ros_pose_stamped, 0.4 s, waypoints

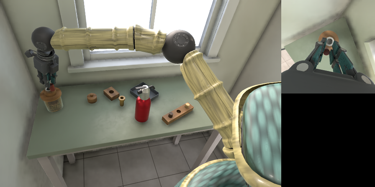R 831 298 1015, 24 16 -96, 56 -83 0, 20. Camera 76 260 1560, 63 -39 -67, -46 -88 8
pose: {position: {x: 0.8308, y: 0.2981, z: 1.0147}, orientation: {x: -0.945, y: -0.291, z: -0.141, w: 0.043}}
gripper: {position: 0.0205}

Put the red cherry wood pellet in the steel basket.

pose: {position: {x: 0.8430, y: 0.3028, z: 1.0138}, orientation: {x: -0.946, y: -0.290, z: -0.142, w: 0.040}}
gripper: {position: 0.0172}
